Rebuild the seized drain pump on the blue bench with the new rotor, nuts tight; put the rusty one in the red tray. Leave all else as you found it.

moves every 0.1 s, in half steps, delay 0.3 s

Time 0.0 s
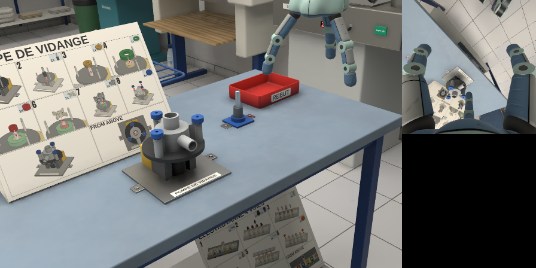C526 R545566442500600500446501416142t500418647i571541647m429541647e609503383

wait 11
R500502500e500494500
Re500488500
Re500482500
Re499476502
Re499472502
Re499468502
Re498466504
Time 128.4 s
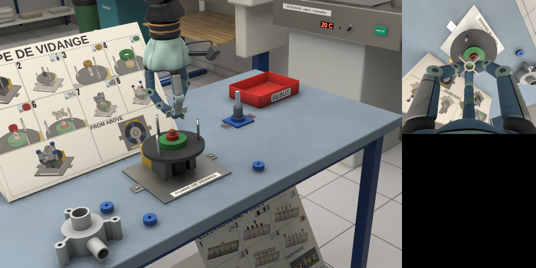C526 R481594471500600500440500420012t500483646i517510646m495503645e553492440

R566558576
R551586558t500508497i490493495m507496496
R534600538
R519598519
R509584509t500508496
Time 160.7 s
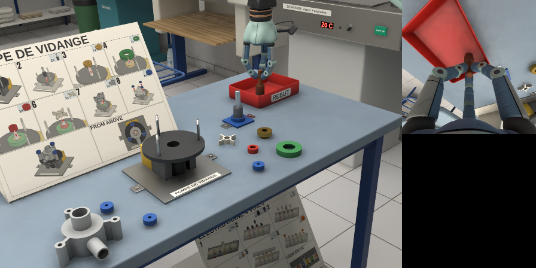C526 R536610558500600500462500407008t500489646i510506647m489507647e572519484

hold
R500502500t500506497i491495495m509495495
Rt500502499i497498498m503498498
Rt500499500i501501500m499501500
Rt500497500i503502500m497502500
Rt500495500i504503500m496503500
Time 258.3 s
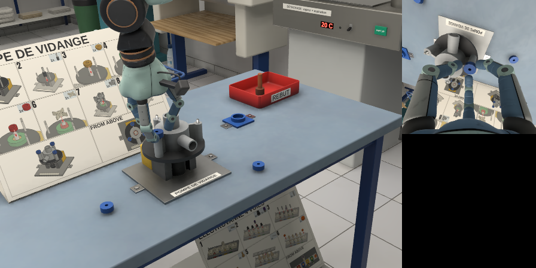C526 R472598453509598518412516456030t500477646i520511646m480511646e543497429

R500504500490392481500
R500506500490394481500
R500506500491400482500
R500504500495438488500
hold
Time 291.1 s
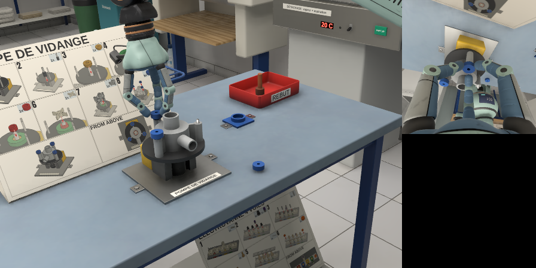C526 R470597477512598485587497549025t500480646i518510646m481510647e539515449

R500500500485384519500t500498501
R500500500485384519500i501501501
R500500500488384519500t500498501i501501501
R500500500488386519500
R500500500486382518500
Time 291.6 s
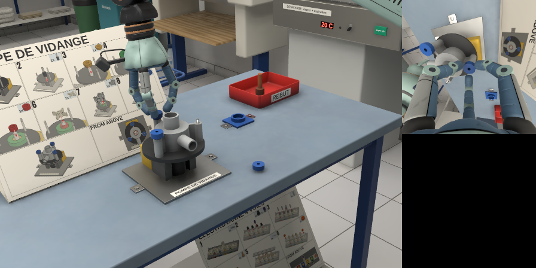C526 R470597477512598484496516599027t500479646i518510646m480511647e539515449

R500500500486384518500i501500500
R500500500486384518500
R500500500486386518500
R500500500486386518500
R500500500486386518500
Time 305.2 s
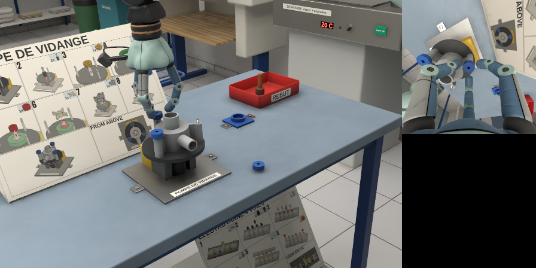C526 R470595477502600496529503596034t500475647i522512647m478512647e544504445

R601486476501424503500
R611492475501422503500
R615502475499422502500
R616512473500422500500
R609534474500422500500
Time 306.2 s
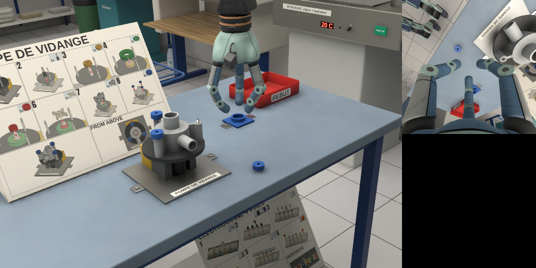C526 R515594466501600499419501559034t500474647i522512647m478512647e575477435

R505556498502424501500
R503536499502428501500
R502516501502454501500
hold
R500500500500498500500
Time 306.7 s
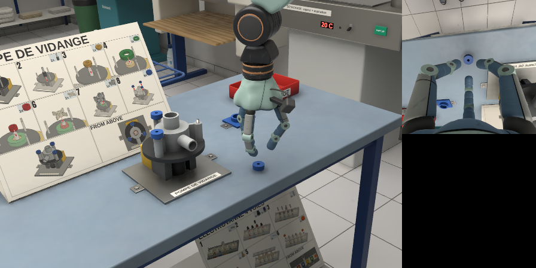C526 R523616464500600500401500490034t500474647i522512647m478512647e568482440

hold
hold
R500512500
R500526500
R499530502
R499528502
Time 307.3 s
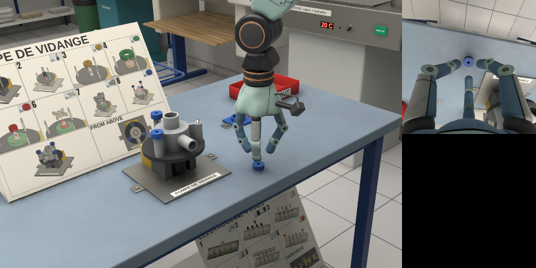C526 R523618464500600500405500470034t500474647i522512647m478512647e567483441

R500524500
R500518500
R500510500
R500504500
hold
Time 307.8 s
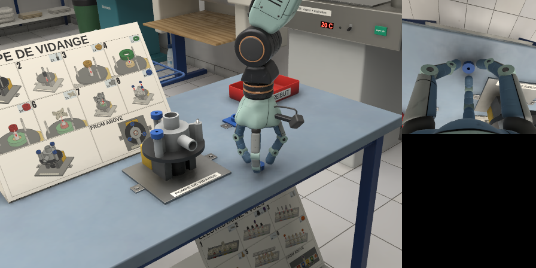C526 R523625464500600500405500470034t500474647i522512647m478512647e562487443

hold
Rt500506500i495497500m505497500
hold
Rt500506500i495497500m505497500
Rt500506500i495497500m506497500
Rt500506500i495497500m505497500
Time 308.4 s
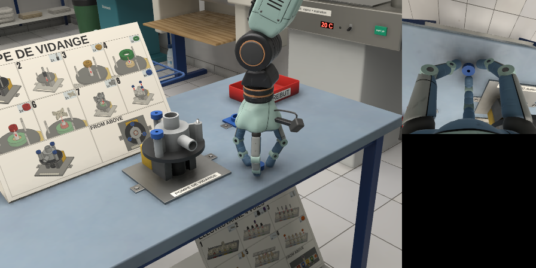C526 R523626464500600500405500470033t500475647i521512647m478512647e562488444

Rt500502499i497499499m503499499
Rt500505497i493496496m507496496
Rt500508495i489494493m511494493
R500490500500494500500t500509495i488493493m512493493
R500472500500482500500
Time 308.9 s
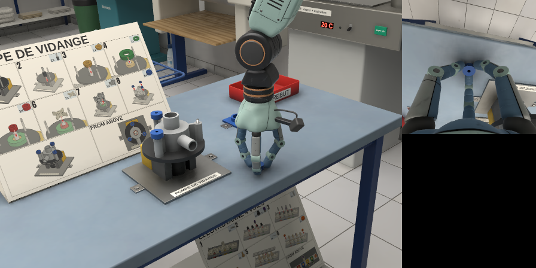C526 R523626464500600500405500470021t500482648i516509648m483509648e562488444

R500450500500460500500t500508497i489494495
R498430499500432500500t500508497
R493408501500414500500
R486392501500410500500
R469390504500408500500
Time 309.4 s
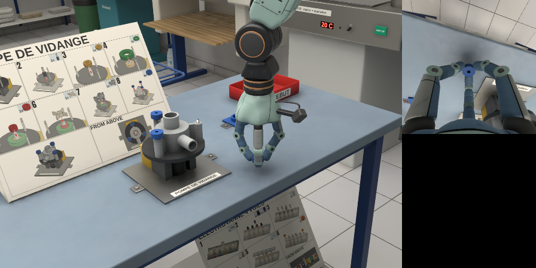C526 R523620464500600500410500456019t500482646i515508646m484509647e565484442

R447396506500406500500
R425424510499408497500
R400460513499408497500
R399498512500408500500
R416524510499408502500
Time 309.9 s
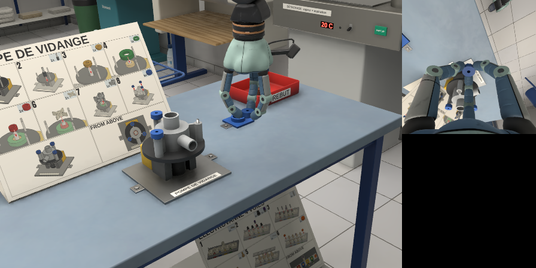C526 R516593465499600500473500404019t500482646i515508646m484509647e577476434

R442534508499408502500
R469536504501408503500
R488526501501428503500
R498512499502466501500
hold
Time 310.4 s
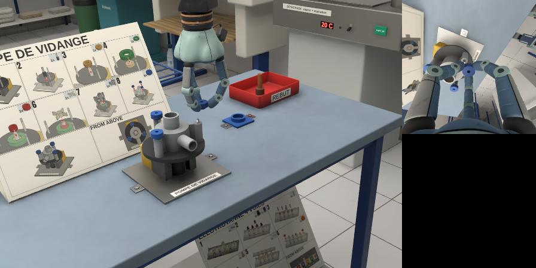C526 R494592468501600499555499417019t500482646i515508646m484509647e562485438

R500500500
hold
R499502502
R501508503
R500510504
R500512504
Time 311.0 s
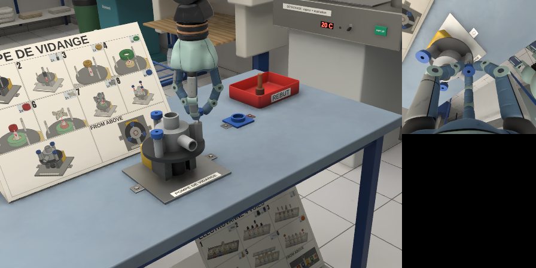C526 R492595468500600500579500439019t500482646i515508646m484509647e560486438

R499512502
R500510500
R500506500
hold
hold
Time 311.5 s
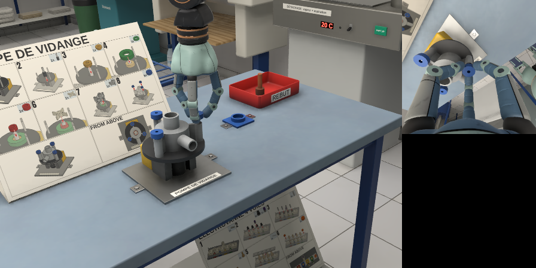C526 R492598469500600500579500439019t500482646i515508646m484509646e559487439

R500502500499548502500
R502502501498598504500
R502502501494618508500
R502502501492620511500
R502502501489618512500i488496494m511492494
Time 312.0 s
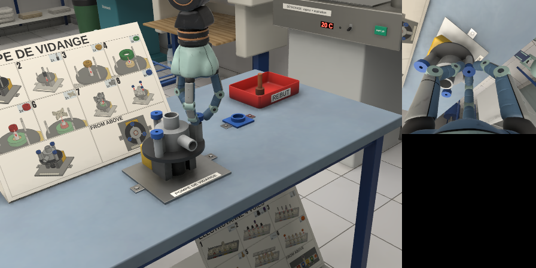C526 R492598469499600500562501422019t500483646i515508646m484509646e559487439

R502500501485620512500
R500500500483620507500
R498500499484618501500
R498500499483618498500
R497498501483618498500
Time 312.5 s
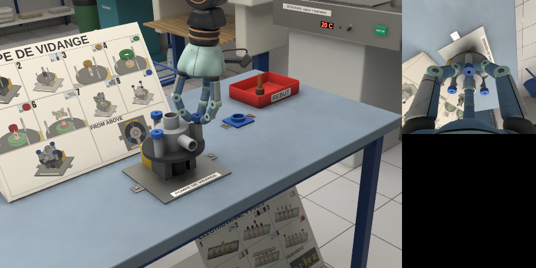C526 R493598468487599497457492410019t500483646i515509646m483510647e563484439

R497498501483616498500
R497498501483616498500
R497498501481618497500
R496498503481618497500
R496498503482620495500
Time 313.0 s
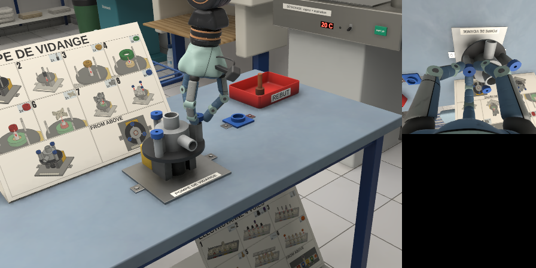C526 R493598468486599498401486499019t500483646i516509646m484510647e564484439

R496498503484620496500
R497498501483618498500
R499498502483616498500
R499498502483618498500
R499498502483616498500
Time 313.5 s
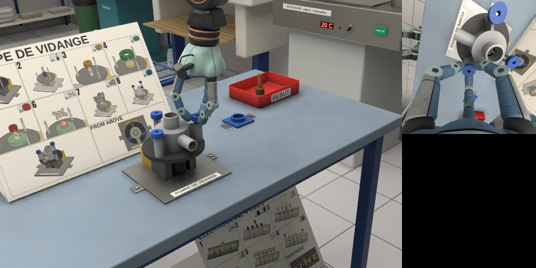C526 R492598468487599497455496589020t500482646i516508646m484509646e564484439

R499498502481618497500
R499500502481618497500
R499500502481618497500i488497495
R499498502484618496500
R500498500482618495500
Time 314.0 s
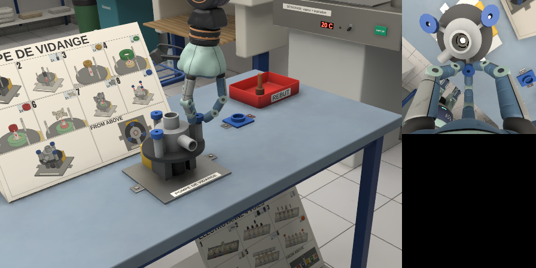C526 R492598469486599496560511579020t500482647i515508646m484508646e564484440

R500498500483610498500
R500500500489570499500
Ri490496496
R500498500500504500500
R500498500500500500500
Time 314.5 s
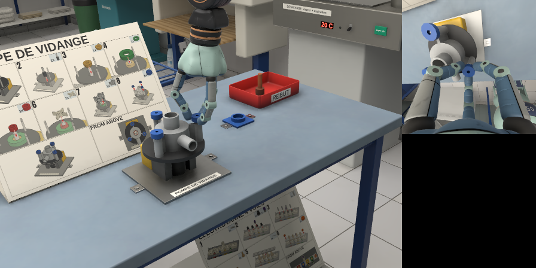C526 R492598469485599496598514487019t500482647i514509646m483509647e564484440

Rt500506497i493497497m509494496
Rt500502499i497499499m503498499
R499500497t500499500i501501500m499501500
R499498497500496500500t500497500i503502500m497502500
R499498497502486501500t500496500i503502500m497502500
R500496500508448502500
R500492500514408503500m499500500
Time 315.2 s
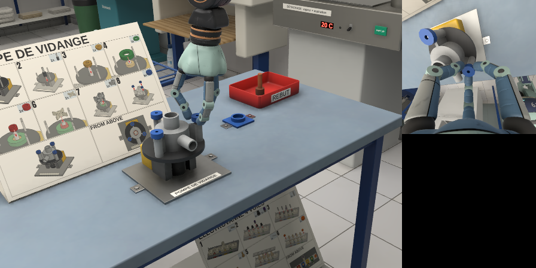C526 R492598469485599496598514483021t500482647i515509646m482510647e564484440

R500494500516390504500t500499500i501500500
R500498500516388504500i502500500
R502502501518386505500m501500500
R500502500518386505500
R500500500518388505500
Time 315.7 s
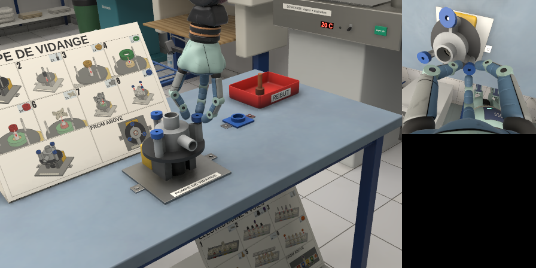C526 R492597469486599496590515541028t500478647i518511646m479511647e565484439

R500500500518384505500
R500500500516384504500
R500500500516388504500
R500500500518388505500
R500500500518386505500
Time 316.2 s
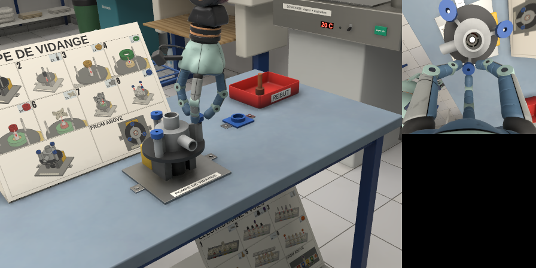C526 R492597469485599497505504600029t500477647i520511646m480511647e565484439

R500500500519386503500
R500500500519386503500
R500500500518384505500
R500500500516386504500
R500500500518386505500
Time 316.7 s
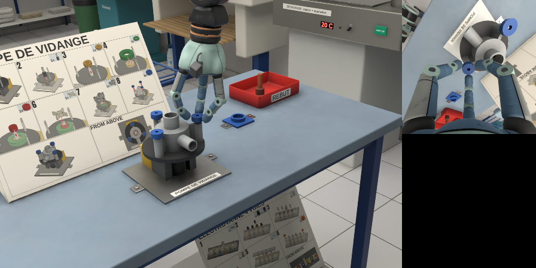C526 R492597469485599497416489554029t500477647i520511646m480511647e565484439

R500500500518388505500
R500500500519386503500
R500500500519386503500
R500500500518384505500
R500500500518386505500
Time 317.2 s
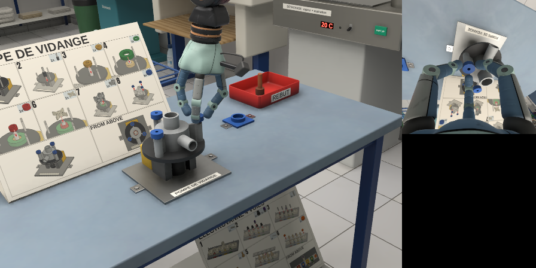C526 R492597469484599497414485451029t500477647i520511646m480511647e565483439

R500502500518386505500
R500504500518388505500
R500506500519388503500
R500506500516396504500
R500504500510434503500
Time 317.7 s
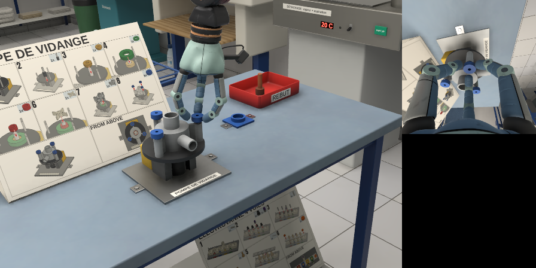C526 R492597469484599496504497400029t500477647i520511646m480511647e565484439

hold
hold
R500498500500500500500
hold
hold
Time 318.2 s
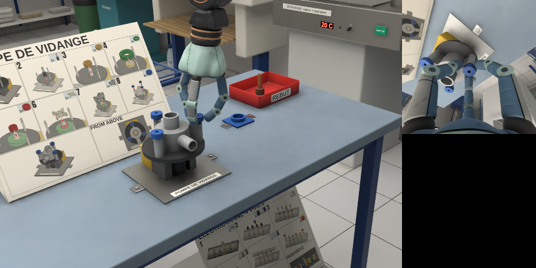C526 R492598469485599496569508428029t500477647i520511646m480511647e564484440

R500500500500502500500t500506500i496498501m506497500
R500500500500504500500
R500500500500506500500t500506500i496498500
R500500500498514499500t500501499i494497499m501500499
R500502500492552498500t500504498i495497497m506496497
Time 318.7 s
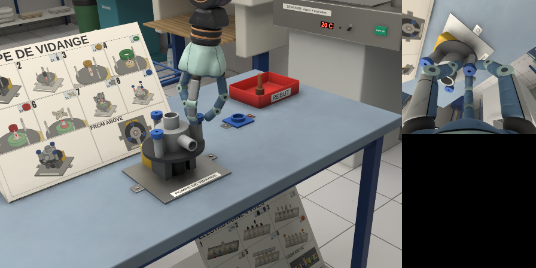C526 R492598469485599496568508427028t500478647i519511647m481511647e564484440

R500502500486592497500t500507497i491495496m510494495
R500500500481612497500t500508497i490496495m510493495
R500500500481618497500t500508497i489497495m511492494
R500500500481616497500t500508496i487497494m511491493
R498500499480616496500t500508496m512490493
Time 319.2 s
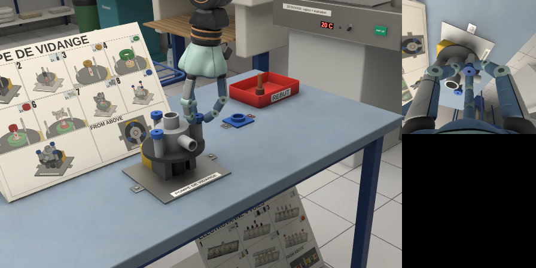C526 R492598469485599497536503407020t500482647i517508647m484510647e564484439

R498500499480616496500
R498500499482616495500t500508497i486497494
R498500499482616495500m511489494
R497500501480616496500
R497500501479618498500
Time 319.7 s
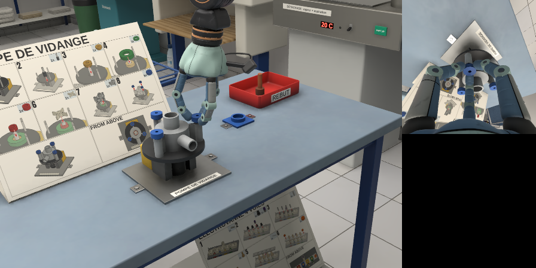C526 R493598469484599497433487427019t500483646i517508647m485510647e565484439

R497500501481616497500
R497500501481616497500
R497502501480618496500i485498494m510490494
R497502501479616498500
R499502502481616497500
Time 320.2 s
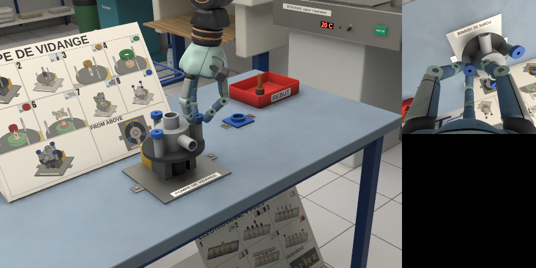C526 R493598468485599497405486527019t500483646i517508647m485509647e565484439

R499502502481618497500
R499502502480618496500
R499502502479614498500
R499502502480616496500
R499502502480616496500
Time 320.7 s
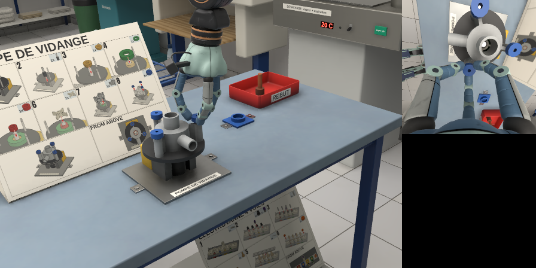C526 R492598468484599497482500598019t500482647i516509647m484508646e564484439

R500502500481616497500i488497494m511494495
R500502500481616497500
R500502500480616496500
R500502500480616496500t500511495i490497496
R498500499481610497500
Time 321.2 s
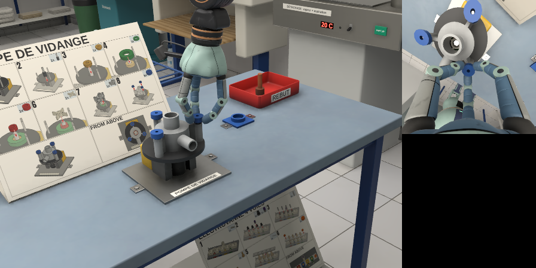C526 R492598469484599496578515560020t500481647i514509646m483507646e565484440

R498500499488568498500
R498502499496524500500i491496496
hold
hold
Rt500508496i493497497m509494496
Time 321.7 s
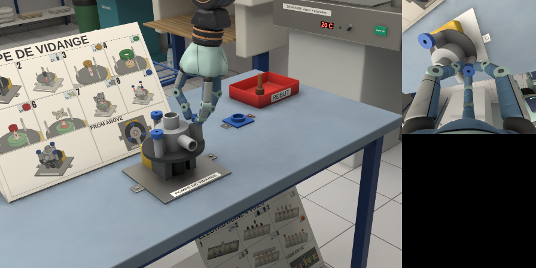C526 R492598469483598496594515470020t500482647i514509646m483508647e565484440

Rt500503499i497499499m503498499
Rt500499500i501500500m499501500
Rt500497500i502502500m497502500
Rt500495500i504502500m496502500
R500500500
hold
Rm500501500
Rt500500499
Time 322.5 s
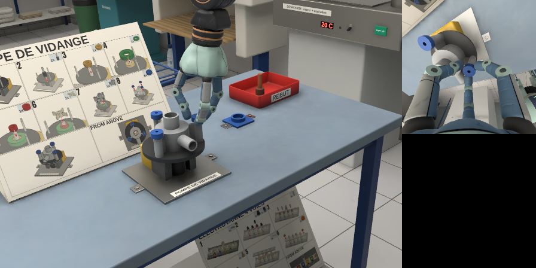C526 R492599469483598496593515468026t500479647i517510646m481510647e565484440

R500500500500496500500
R500498500502486501500i501500501
R500494500510448503500m501500499
R500492500516408504500
R500496500520388504500
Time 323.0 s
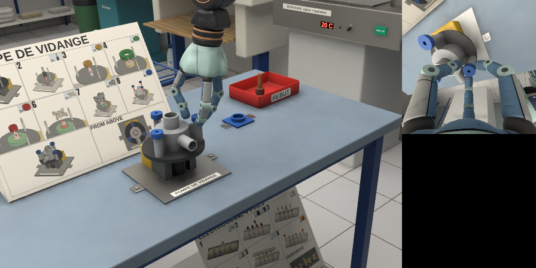C526 R492599469483598496594515470030t500476647i519511646m479511647e565484440

R500500500520384504500
R500500500520384506500
R500500500520384506500
R500500500521384507500
R500500500522384505500
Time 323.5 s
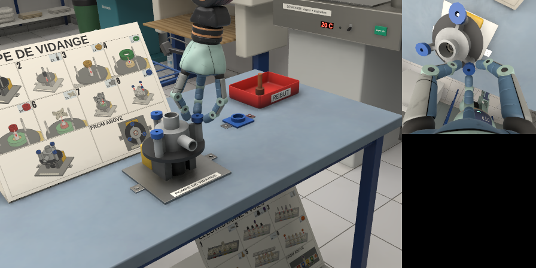C526 R492597469483599496581516557030t500476646i520511647m480511646e565483439

R500500500520384504500
R500500500520384504500
R500500500520384506500
R500500500520382506500
R500500500520384504500
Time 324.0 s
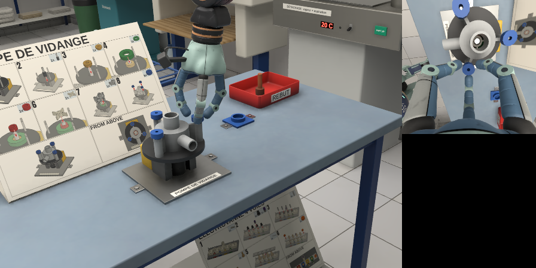C526 R492597469483599496486501599030t500476646i520511647m480511646e565483439

R500500500522386505500
R500500500522382505500
R500500500520382504500
R500500500520384504500
R500500500520384506500
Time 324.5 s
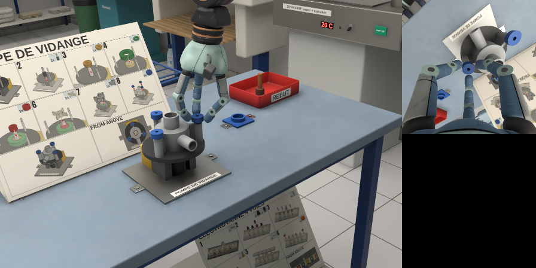C526 R492597469483598497407484532030t500476646i520511647m480511646e565483439

R500500500520384506500
R500500500522384505500
R500500500522386505500
R500500500520384504500
R500502500520382504500
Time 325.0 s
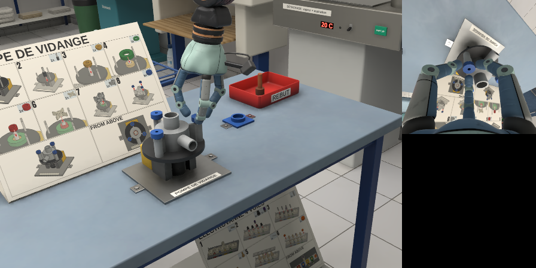C526 R492597469482598496431485430030t500476646i520511647m480511646e565483439

R500504500521384507500
R500506500521384507500
R500506500520394504500
R500504500512434502500
R500502500504476502500
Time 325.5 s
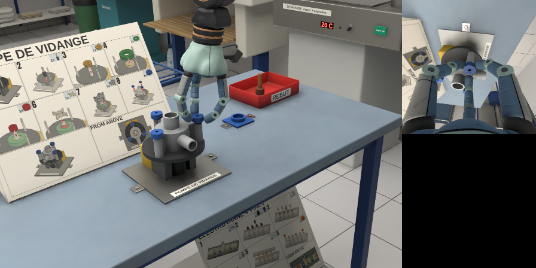C526 R492598469482598496531502405030t500476646i520511647m480511646e565483439

R500500500
R500500500500500500500
Rt500505500i495498500m504498500
R500500500500502500500
R500500500500504500500t500505500i495497500
R500500500498506499500t500505500i499499499m500501500
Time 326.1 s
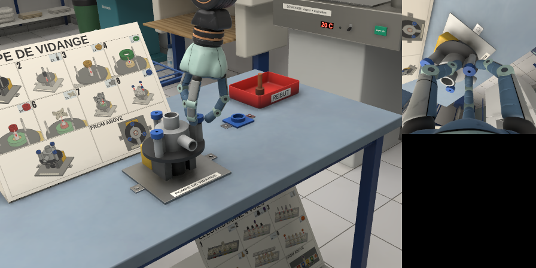C526 R492599469482598496566509426030t500476646i520511647m480511646e565484440

R500500500496514498500t500505500i500500499
R500500500490552497500t500502499i495497498m504498499
R500500500484592496500t500504497i490495496m509494496
R501500498480614496500t500507496i485493494m512492495
R500500500480618496500
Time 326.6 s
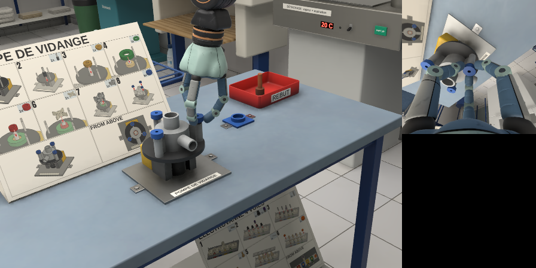C526 R492599469483598496562507422023t500483647i518510647m482511647e565484440

R500500500478616495500m510495495
R500500500478616495500
R500500500478618495500
R498500499478616495500i486494493
R498500499478618495500
